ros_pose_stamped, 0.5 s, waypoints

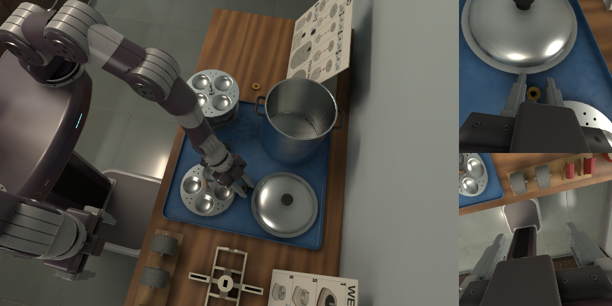R 333 -197 341, 0 0 -100, 0 -100 0, 94. L 589 80 28, 63 -26 -73, -39 -92 0, 30. Base. Camera 606 -194 971, -10 37 -92, 97 24 0
right_pose: {position: {x: 0.3332, y: -0.1965, z: 0.3407}, orientation: {x: 1.000, y: 0.000, z: -0.001, w: 0.000}}
right_gripper: {position: 0.0940}
left_pose: {position: {x: 0.5891, y: 0.0802, z: 0.0279}, orientation: {x: 0.913, y: -0.185, z: 0.358, w: 0.072}}
left_gripper: {position: 0.0298}
base: {forward: 0.0000, left: 0.0000, turn_left: 0.000}

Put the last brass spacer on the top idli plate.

right_pose: {position: {x: 0.3333, y: -0.1963, z: 0.3406}, orientation: {x: 1.000, y: 0.000, z: -0.001, w: 0.000}}
left_pose: {position: {x: 0.5898, y: 0.0802, z: 0.0227}, orientation: {x: 0.913, y: -0.183, z: 0.358, w: 0.071}}
left_gripper: {position: 0.0000}
base: {forward: 0.0000, left: -0.0001, turn_left: 0.000}
